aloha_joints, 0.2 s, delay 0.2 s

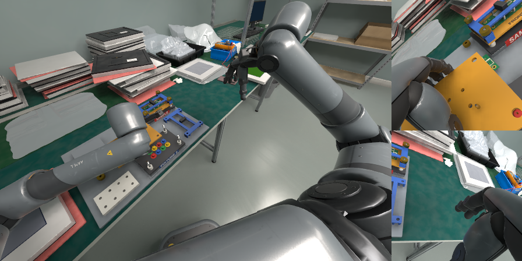R joints 25 71 3 133 67 -97 46, 504 -291 264, 0 0 -100, 100 0 0, 96, tips 17 -13 122, 29 106 123, 6 107 125, -18 107 121. L joints 47 47 -55 132 31 -115 103, 493 108 111, 1 -1 -100, -86 -51 0, 96, tips 20 25 116, 30 -116 118, 6 -113 120, -19 -113 117. Torso joints 525. Base. Camera 125 -23 527, 63 -19 -75, -29 -96 0
[0.820, 0.828, -0.957, 2.312, 0.546, -2.012, 1.799, 1.00, 0.020, 0.025, 0.116, 0.030, -0.116, 0.118, 0.006, -0.113, 0.120, -0.019, -0.113, 0.117, 0.430, 1.238, 0.055, 2.319, 1.165, -1.691, 0.794, 1.00, 0.017, -0.013, 0.122, 0.029, 0.106, 0.123, 0.006, 0.107, 0.125, -0.018, 0.107, 0.121, 0.525, 0.000, 0.000, 0.000]

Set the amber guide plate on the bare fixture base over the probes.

[1.004, 0.808, -1.145, 2.324, 0.671, -2.001, 2.018, 1.00, 0.020, 0.018, 0.119, 0.029, -0.110, 0.121, 0.006, -0.112, 0.120, -0.019, -0.112, 0.118, 0.433, 1.238, 0.056, 2.319, 1.168, -1.693, 0.795, 1.00, 0.017, -0.013, 0.122, 0.029, 0.106, 0.124, 0.006, 0.107, 0.125, -0.018, 0.107, 0.121, 0.524, 0.000, 0.000, 0.000]
